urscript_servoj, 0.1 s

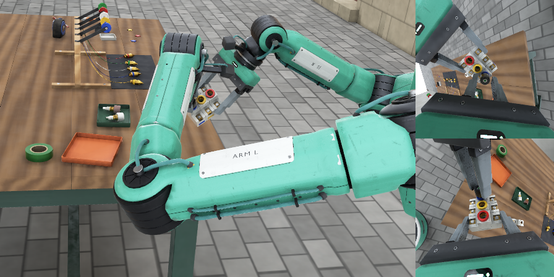R joints 60 18 -52 96 -129 83 -35, 677 13 153, 41 41 -82, 90 -3 44, 70. L joints 62 35 -54 99 -108 70 -99, 674 84 164, 35 -56 -76, -34 68 -65, 32. Torso joints 590. Camera -167 980 657, 59 -68 -43, -72 -68 9
servoj([1.0445, 0.3086, -0.9131, 1.6696, -2.2480, 1.4421, -0.6027]) # right
rq_move(93) # right
servoj([1.0775, 0.6106, -0.9464, 1.7314, -1.8802, 1.2174, -1.7282]) # left
rq_move(182) # left
set_torso([0.590])

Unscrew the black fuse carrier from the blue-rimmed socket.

servoj([1.0440, 0.3095, -0.9118, 1.6718, -2.2478, 1.4410, -0.6020]) # right
rq_move(121) # right
servoj([1.1123, 0.6300, -0.9974, 1.7300, -1.8532, 1.1847, -2.2022]) # left
